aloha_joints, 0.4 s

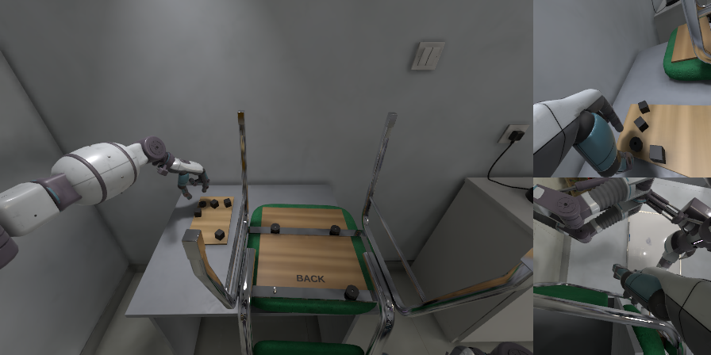R joints 10 22 23 97 111 -100 -153, 441 -319 696, 62 69 -37, -61 72 33, 0, tips 83 118 98, 33 101 130, 7 105 137. L joints 99 40 -77 59 101 -53 -39, 929 285 828, -2 -2 -100, -67 75 0, 26, tips 21 -26 153, 22 -90 154, 8 -54 92. Torso joints 430. Base. Head 0 35. Camera 227 0 1400, 81 0 -58, 0 -100 0
[1.724, 0.696, -1.341, 1.029, 1.756, -0.922, -0.678, 0.22, 0.021, -0.026, 0.153, 0.022, -0.090, 0.154, 0.008, -0.054, 0.092, 0.174, 0.390, 0.395, 1.700, 1.937, -1.748, -2.678, 0.00, 0.083, 0.118, 0.098, 0.033, 0.101, 0.130, 0.007, 0.105, 0.137, 0.430, 0.000, 0.000, 0.000, 0.001, 0.619]

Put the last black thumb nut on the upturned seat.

[1.709, 0.689, -1.336, 1.017, 1.746, -0.899, -0.684, 0.22, 0.021, -0.026, 0.153, 0.022, -0.090, 0.154, 0.008, -0.054, 0.093, 0.174, 0.390, 0.394, 1.700, 1.937, -1.749, -2.678, 0.00, 0.084, 0.118, 0.099, 0.033, 0.101, 0.130, 0.007, 0.105, 0.137, 0.430, 0.000, 0.000, 0.000, 0.001, 0.619]
